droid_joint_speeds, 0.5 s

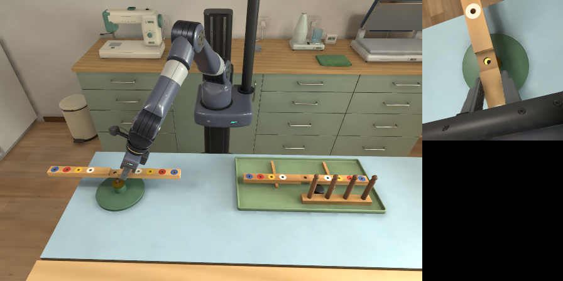R joints 19 54 58 -30 62 83, 611 -290 104, 1 -46 -89, -100 -2 0, 29. Torso joints 511. Base. Camera 1226 27 766, -77 -4 -64, -4 100 -1

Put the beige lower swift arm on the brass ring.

[0.00, 0.03, 0.02, -0.01, -0.05, 0.03, 1.00, 0.000, 0.000, 0.000, 0.000]
